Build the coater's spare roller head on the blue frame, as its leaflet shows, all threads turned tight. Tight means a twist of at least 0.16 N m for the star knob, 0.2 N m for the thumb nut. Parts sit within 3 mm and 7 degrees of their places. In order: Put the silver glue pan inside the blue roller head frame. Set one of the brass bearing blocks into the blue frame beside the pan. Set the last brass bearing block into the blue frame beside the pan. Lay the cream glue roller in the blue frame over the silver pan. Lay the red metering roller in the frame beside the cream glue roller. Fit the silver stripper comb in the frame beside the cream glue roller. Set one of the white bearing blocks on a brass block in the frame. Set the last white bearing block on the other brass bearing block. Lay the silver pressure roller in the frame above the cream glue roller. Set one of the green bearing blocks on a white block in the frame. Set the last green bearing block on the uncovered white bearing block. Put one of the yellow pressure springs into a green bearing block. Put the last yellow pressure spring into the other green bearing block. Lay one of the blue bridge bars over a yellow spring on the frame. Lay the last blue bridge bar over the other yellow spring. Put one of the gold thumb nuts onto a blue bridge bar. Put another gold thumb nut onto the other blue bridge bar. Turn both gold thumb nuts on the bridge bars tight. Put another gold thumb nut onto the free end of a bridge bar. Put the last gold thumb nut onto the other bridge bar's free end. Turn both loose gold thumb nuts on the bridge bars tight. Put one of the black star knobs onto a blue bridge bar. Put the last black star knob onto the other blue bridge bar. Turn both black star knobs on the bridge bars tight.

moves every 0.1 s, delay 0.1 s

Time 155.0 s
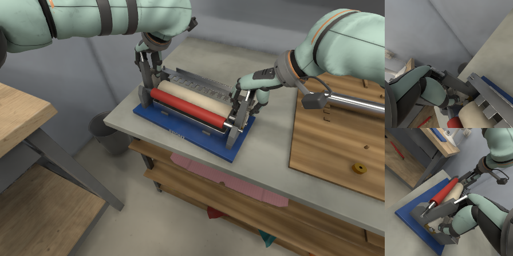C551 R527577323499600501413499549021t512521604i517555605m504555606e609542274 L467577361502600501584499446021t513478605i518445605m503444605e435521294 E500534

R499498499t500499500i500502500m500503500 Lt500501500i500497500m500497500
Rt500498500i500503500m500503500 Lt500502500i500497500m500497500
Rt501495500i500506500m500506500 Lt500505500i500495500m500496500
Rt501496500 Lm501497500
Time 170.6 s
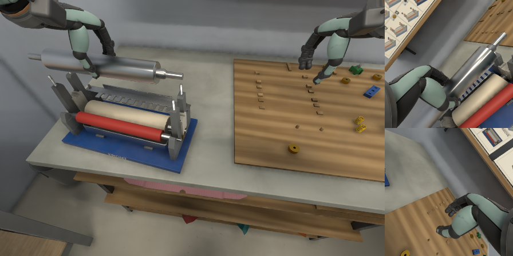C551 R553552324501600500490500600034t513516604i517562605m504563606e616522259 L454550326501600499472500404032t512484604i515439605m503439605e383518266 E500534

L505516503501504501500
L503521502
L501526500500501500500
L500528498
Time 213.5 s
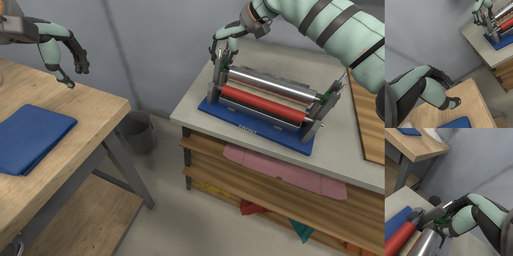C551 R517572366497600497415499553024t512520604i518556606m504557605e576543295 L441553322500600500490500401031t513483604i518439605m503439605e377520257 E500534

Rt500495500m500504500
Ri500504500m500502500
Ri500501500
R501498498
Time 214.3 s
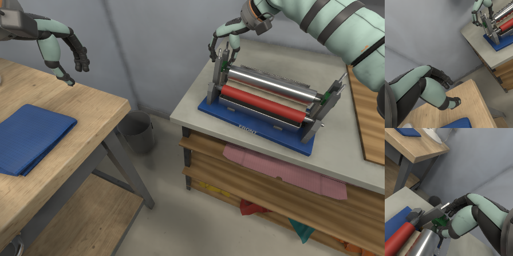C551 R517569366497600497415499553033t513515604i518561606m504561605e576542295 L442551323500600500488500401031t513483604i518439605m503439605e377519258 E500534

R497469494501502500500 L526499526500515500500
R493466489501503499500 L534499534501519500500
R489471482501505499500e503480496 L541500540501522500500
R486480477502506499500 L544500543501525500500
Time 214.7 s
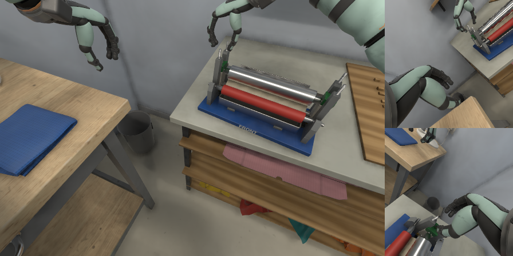C551 R515556362498600498417500556032t513517604i518561606m504561605e575536294 L454551336500600499464499407031t513483604i518439605m503439605e385521269 E500534

R490489481502505499500 L545500544501525500500
R495494489 L544500543501524499500
R498497495 L538500538501522499500
L531500531502518500500
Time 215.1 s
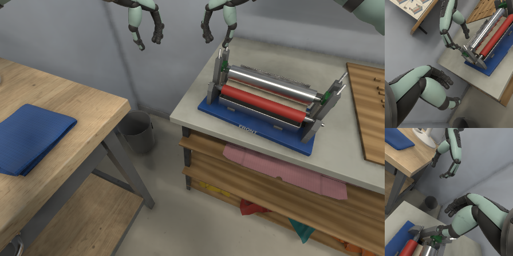C551 R511552356499600500420499561032t513517604i518561606m504561605e578530292 L473552355500600498432499426031t513483604i518439605m503439605e405527287 E500534

R500498498500500500500 L522499520502512500500
L513499510501507500500
L505498503
L501498500
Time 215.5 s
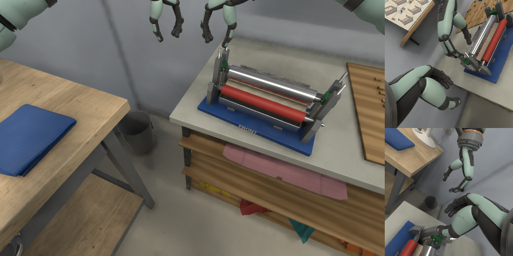C551 R510552356499600500421499561032t513517604i518561606m504561605e578530292 L482552364500600499421499439031t513483604i518439605m503439605e421530294 E500534

L500498499501500499500
hold
hold
hold
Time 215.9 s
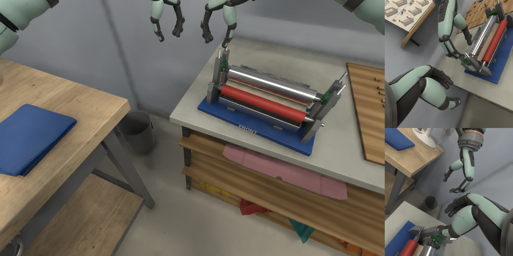C551 R511552356499600500420499561032t513517604i518561606m504561605e578530292 L482552364500600500421500439031t513483604i518439605m503439605e422530294 E500534

B500495497
B501487491
B502478484
L506499499 B502469478
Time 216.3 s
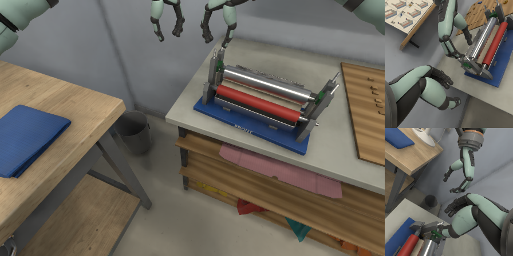C551 R511552356500600500420500561032t513517604i518561606m504561605e578530292 L482552364501600500421501439031t513483604i518439605m503439605e422530294 E500534

B502461472
B502454467
R501498498500500500500 B503447463
B503441459
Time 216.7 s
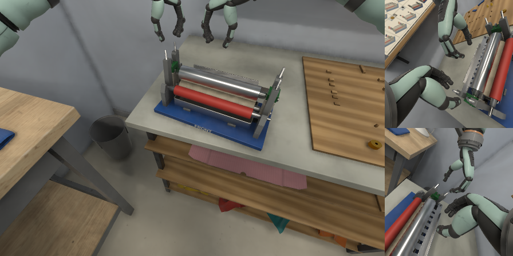C551 R511552356500600500420500561032t513517604i518561606m504561605e575530293 L482552364501600500421500439031t513483604i518439605m503439605e418530293 E500534

B502438455
B502435452
B502433452
B503432452
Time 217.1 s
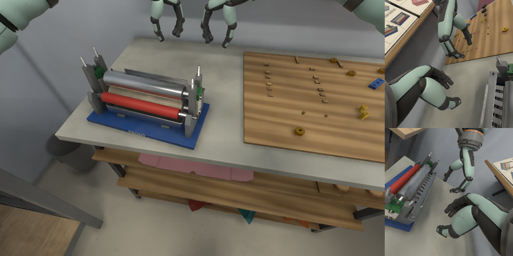C551 R511552356500600500420500561032t513517604i518561606m504561605e573530293 L482552364500600500421500439031t513483604i518439605m503439605e416530292 E500534

B503433452
B502435453
B502439456
B502443459
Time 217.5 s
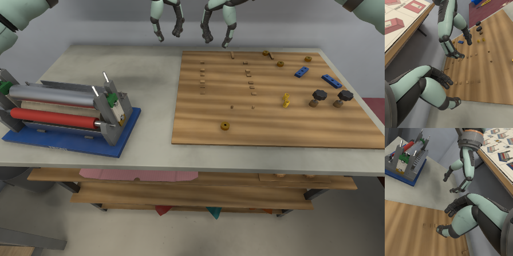C551 R510553356499600500420500561032t513517604i518561606m504561605e572530292 L482552364500600500421500439031t513483604i518439605m503439605e416530292 E500534

B502449463
B502455468
B502463474
B502471480
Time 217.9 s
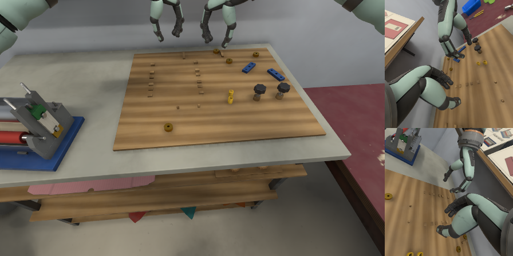C551 R510552356499600500420499561032t513517604i518561606m504561605e574530293 L481552364500600500421500439031t513483604i518439605m503439605e417530293 E500534

B502480485
B501489492
hold
hold
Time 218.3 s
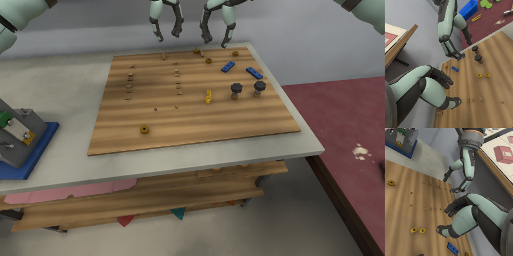C551 R510552356499600500420499561032t513517604i518561606m504561605e576530292 L481552364500600500421500439031t513483604i518439605m503439605e420530294 E500534

R498498498
hold
hold
hold
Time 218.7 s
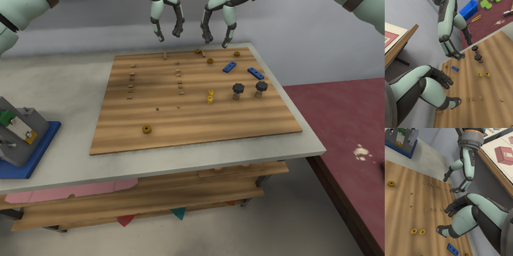C551 R511552356500600500420500561032t513517604i518561606m504561605e578530292 L482552364500600500421500439031t513483604i518439605m503439605e422530294 E500534

hold
hold
hold
hold
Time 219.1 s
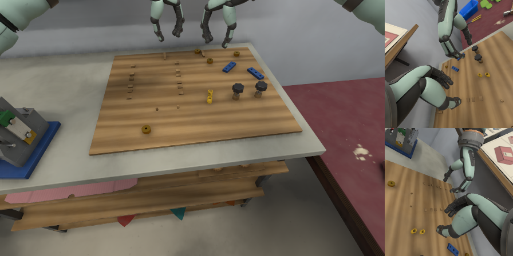C551 R510552356500600500420500561032t513517604i518561606m504561605e578530292 L482552364500600500421500439031t513483604i518439605m503439605e422530294 E500534

R500504498
R500512498
R499523497
R498534497
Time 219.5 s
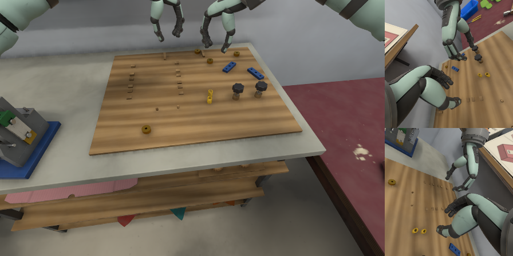C551 R510557356500600500420500561032t513517604i518561606m504561605e579532292 L482552364500600500421500439031t513483604i518439605m503439605e421530294 E500534

R498544496
R498550496
R499548497500499500500
R499542497
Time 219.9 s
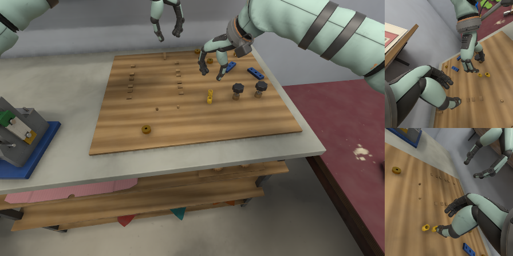C551 R509577355500600500420500560032t513517604i518561606m504561605e582542292 L482552364500600500421500439031t513483604i518439605m503439605e421530294 E500534

R499529497
R500515498
R500505498
hold
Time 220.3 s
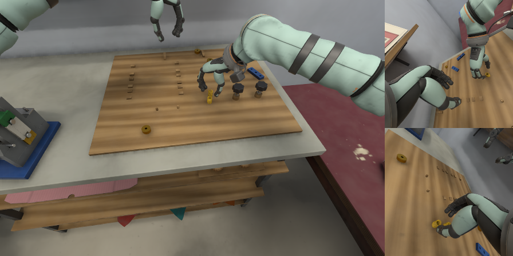C551 R509589354500600500420500560032t513517604i518561606m504561605e583550292 L482552364500600500421500439031t513483604i518439605m503439605e421530294 E500534

hold
hold
R500504500
R501509501500500499500
R501512500
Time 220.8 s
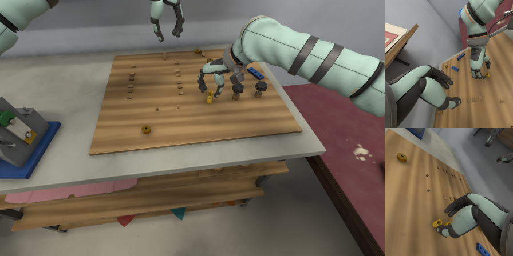C551 R509590354500600500420500560032t513517604i518561606m504561605e583551292 L482552364500600500421500439031t513483604i518439605m503439605e421530294 E500534

R500513499
R500508499
hold
hold
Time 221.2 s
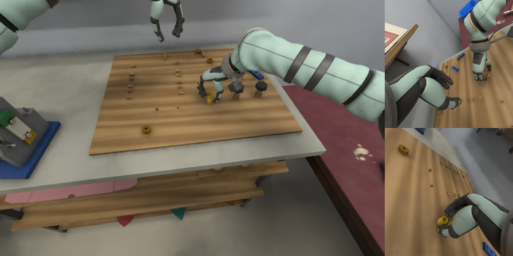C551 R510595355500600500420500560032t513517604i518561606m504561605e583553292 L482552364500600500421500439031t513483604i518439605m503439605e421530294 E500534

hold
Rt500505500i500493499m500494500
Rt500511500m500489500
Rt500511500
Rt500504500i500496500m500495500
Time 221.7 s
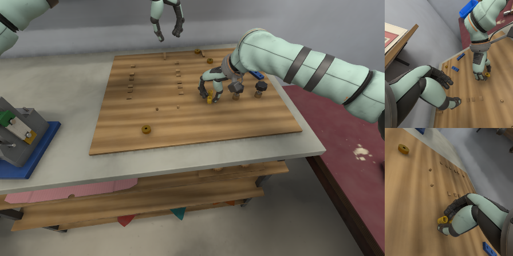C551 R510595355500600500420500560019t513523604i518556605m504554606e583553292 L482552364500600500421500439031t513483604i518439605m503439605e421530294 E500534

Rt500503500i500496500m500497500
Rt500502500m500499500
Rt500501500i501500500
Rt500505498i500497499m500498499
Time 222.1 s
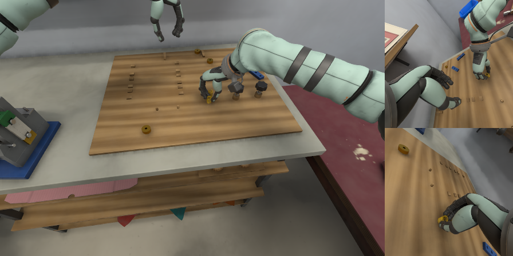C551 R510595355500600500420500560011t513527605i518552605m504550605e583553292 L482552364500600500421500439031t513483604i518439605m503439605e421530294 E500534

Rt501509497i500495498m500496498
Rt500507498i499495499m500496499
Rt500503499i499497499m500498499
Rt500504499i499496499
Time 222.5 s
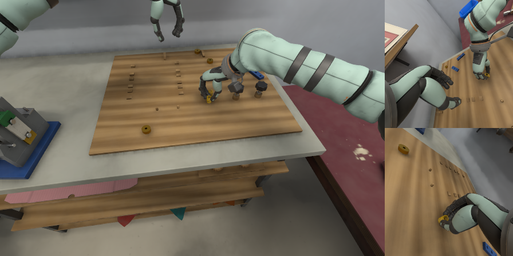C551 R510595355500600500420500560008t513529604i518552605m503548605e583553292 L482552364500600500421500439031t513483604i518439605m503439605e421530294 E500534

R500497498t500505499
R500494498i500496499m500499500
R502488494 L501499498
R504481487500499500500e508488497 L502501498
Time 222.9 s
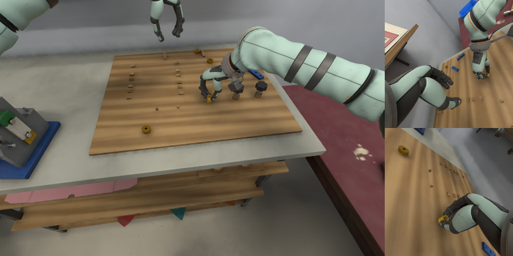C551 R510594354500600500420500560008t513529604i517552605m503548605e583553292 L482552364500600500421500439031t513483604i518439605m503439605e421530294 E500534

R506472479500498500500 L507506498
R509462472500497500500t501506498i500495499m500497499 L515514497
R512454466500497500500t501507498i500494499 L525524496
R513449462499497500500t501509497i500494498 L535533496
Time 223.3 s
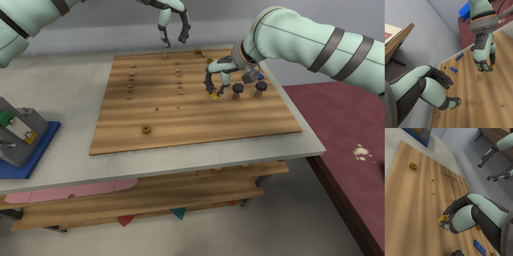C551 R513581345500600501418500557008t513529604i518551605m503548605e590545289 L487557364500600500421500439031t513483604i518439605m503439605e423532295 E500534

R513448461499496500500 L540539496
R513449461499496501500t501507498 L541542496
R511454465499496500500 L536541497
R508462471499497500500 L527540497
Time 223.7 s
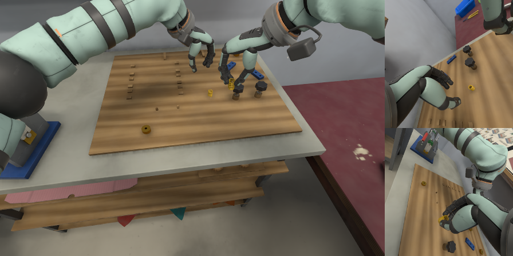C551 R519559328500600501415499553007t513530604i518551605m503548605e600533281 L504576363500600500421500439031t513483604i518439605m503439605e432540298 E500534

R505472480500498500500t500508498 L516533497501499500500
R503484489 L507521498
R500492494499499500500 L502509499
R499496497t500506498i499496499 L499503499
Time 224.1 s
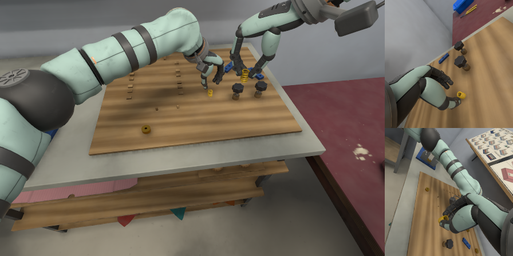C551 R521550321500600501414500551007t513530604i518551605m503547605e603527276 L511588362500600500422500438031t513483604i518439605m503439605e438548298 E500534

Rt500505498i499497499 L499499498
Rt500504499m500499500
Rt500503499i500498499
Rt500505499i500496499
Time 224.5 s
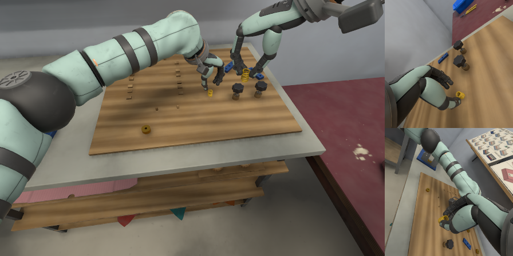C551 R521549321500600500414500551008t513529604i517551605m503548605e603527276 L511589362500600500422500438031t513483604i518439605m503439605e438548298 E500534

hold
Rm501498499 L498498498
R498498499
Rt500503499i500497499
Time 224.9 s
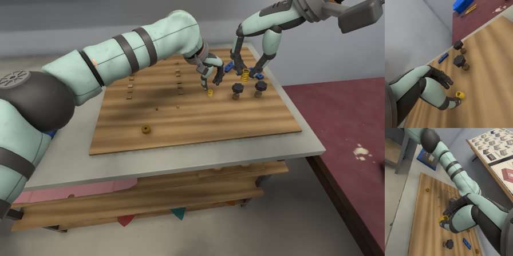C551 R521549321500600500414500551008t513529604i518551605m503548605e603527276 L511589362500600500422500438031t513483604i518439605m503439605e438548298 E500534

Rt500502499i500498499
Ri500499500m500499500
Rt500502500
Rt500504499i500498500 L499503499
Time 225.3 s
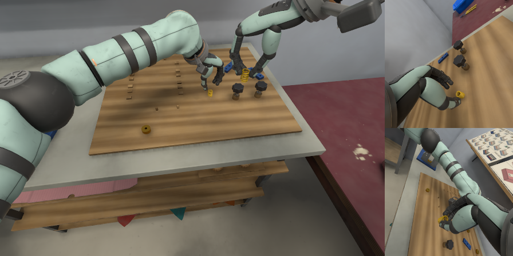C551 R521549321500600500414500551009t513528604i518551605m504548605e603527276 L511589362500600500422500438031t513483604i518439605m503439605e438548298 E500534

Ri500497499m500498499 L499509499e504504500
L499513499
Rt500503499 L499512499
Rt500502499i499499499m500499499 L499507498
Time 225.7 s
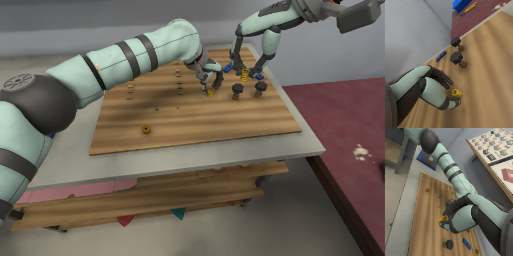C551 R521550321500600500414500551008t513529604i518551605m504548605e603527277 L511594363500600500422500438031t513483604i518439605m503439605e438550298 E500534

Ri499499500
Rt501503499
Rt501506499i500497500m500498500
Rt501507498i500495498m500498499 Lt500498500i500503500m500503500
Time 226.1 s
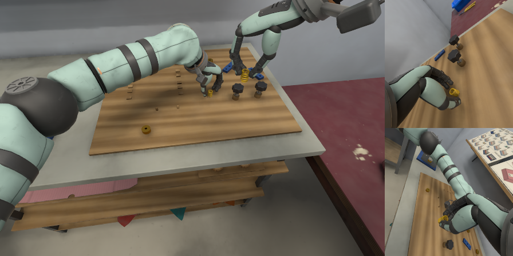C551 R521550321500600500414500551009t513528604i518552605m504548605e603527276 L511595362500600500422500438031t513483604i518439605m503439605e438551298 E500534

Lt500492500i500509500m500509500
Rt500504499i500496499 L499499498t500495500i500505500m500504500
Rt500503499i500497499 Lt500495499i500503499
Rt500505499i500496499m500498499 Lt500499500i500503500m500502500
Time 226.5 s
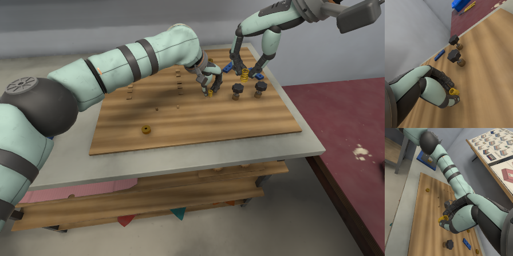C551 R521550321500600500414500551008t513529604i518551605m503547605e603527276 L511595362500600500422500438020t513477604i518445605m503445605e438551298 E500534

L499498499t500497500i500505500m500505500
Ri499497499 Li500504501
Lt500497501i500504500m500504500
Rt500504499 Lt500496500
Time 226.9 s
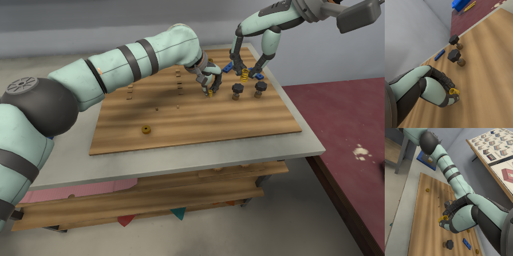C551 R521550321500600500414500551007t513529604i518551605m503547605e603527276 L511595363500600500422500438014t513475604i518449606m503449605e438551298 E500534

Rt499503499i500498500m500499500 Lt500498500i500503499
Lt501493498i499507498m500504499
hold
Rt500502499i500498499 Lt500497499i500503499m500502499
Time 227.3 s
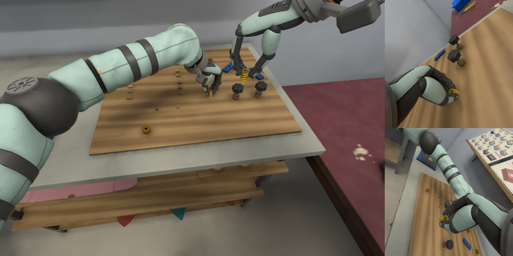C551 R521550321500600500414500551008t513529604i518551606m503548605e603527276 L511595363500600500422500438009t513472604i518452605m503451605e438551298 E500534

Rt500501499 Lt500497499i500503499m500502499
Rt500501500i500499500
Rt500503500i500498500 L498496498t500496499i500502500
Rt501507499i499496499m500498499 L497493498499498500500t500495499
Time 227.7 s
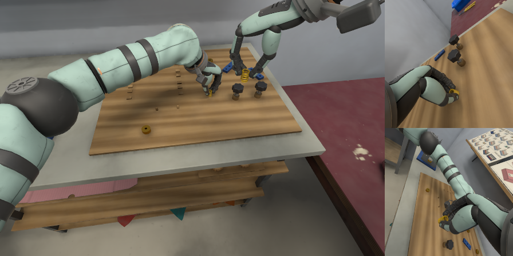C551 R521550321500600500414500551009t513528604i518551605m503547605e603527276 L511595362500600500422500438009t513473604i518452605m503451605e438551298 E500534

Rt500505499i499497499 L493489498499493499500
Rt500503499m500499499 L487485497500486499500t500496499m500501500
Ri500498499 L478479495500477500500t500497499
Rt500502499 L472474495500470500500t500498499
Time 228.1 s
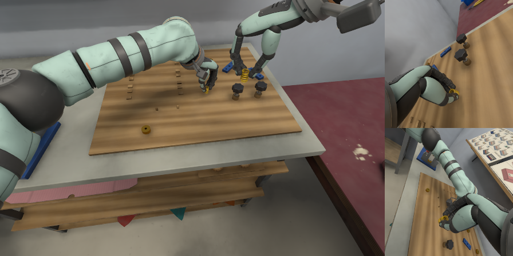C551 R521550321500600500414500551008t513529605i517551605m503547605e603527276 L506590362500600500433500426009t513473604i518452606m503451605e434548298 E500534

Rt500502499i500499499m501500500 L467470495500464500500i499502499
R500499499t500501500i500499500 L465467494499461500500t500499499i500501499e488464493
Rt500504499i500498500m500499500 L463465494499458500500t500499500e494461491
Rt500506498i500497499 L461464495499456501500t500496499i500502499
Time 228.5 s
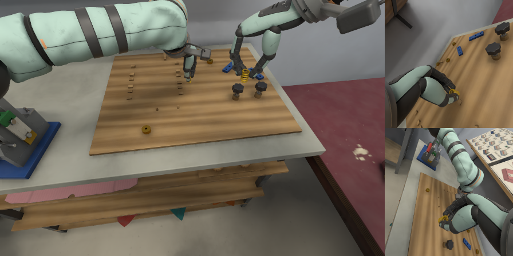C551 R521550321500600500414500551009t513528604i518551605m504548605e603527277 L492578360501600500482500402009t513474604i518452605m503451605e425533296 E500534

Rt500505499 L461464495499456501500t501492498i499504499m500502499
Rt500503499i500498499 L461464495500457501500t501489497i499506498m500503498
L463465494500458501500m500504498
L466467494499460500500t501491497
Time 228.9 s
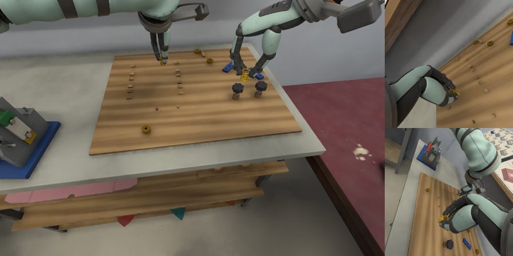C551 R521550321500600500414500551008t513529604i518551605m503548605e603527276 L475563358501600501546500411007t513472604i518453605m503451605e425517291 E500534

L470471495499465500500t501493498i500505498
L475475496499472501500m501503499
Rt500504499i499497499m501498499 L483482497499480501500t500494499i500504499
L490489497500488501500
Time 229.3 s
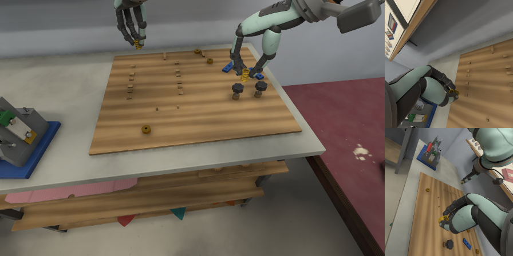C551 R521550321500600500414500551008t513529604i518551605m503548605e603527277 L463551357501600500582499443007t513472604i518453605m503451605e430508287 E500534

L495494498500494501500
Rt500505499 L498497498t500495499i500503499m500502499
Lt500497499i500501499
Lt500498499
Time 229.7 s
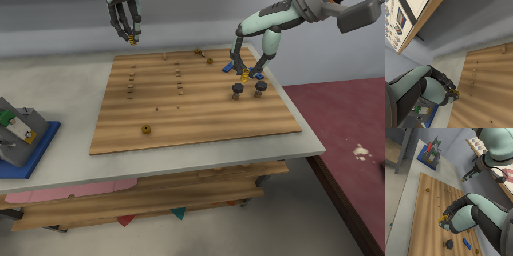C551 R521550321500600500414500551008t513529604i517551605m504548605e603527276 L461549357500600500587500450008t512473604i518453605m504451605e432507287 E500534

Li499500500
Rt500504499 Lt500499499m500501499
Rt500503499i500498500 Lt501496499i500501500
L500500499t501495499i500503499
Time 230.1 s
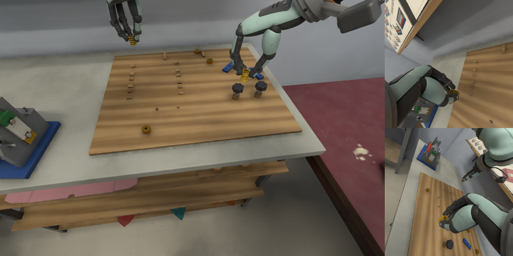C551 R521550321500600500414500551008t513529604i517551605m504548605e603527276 L461550357500600500586500450009t512473604i517452605m503451605e432507287 E500534

Lt501493499i500504499m500502500
Lm500503499
Rt500502500m500499500 L499498498
Rt500501500i500499500 Lt500496499
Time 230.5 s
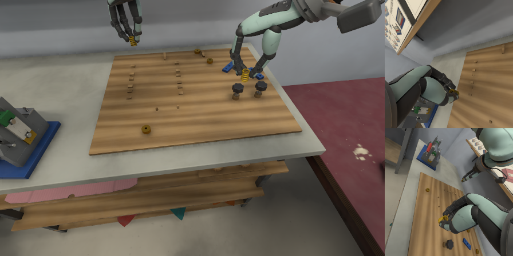C551 R521550321500600500414500551008t513529604i518551605m504548605e603527276 L461550357500600500586500450008t513472604i518452605m503451605e433507287 E500534

Lt500497499i500502499m500502499 B501503503
B502511513
Lt500498500i500501500 B503522527
Rm499500500 Lm500501500 B505533541
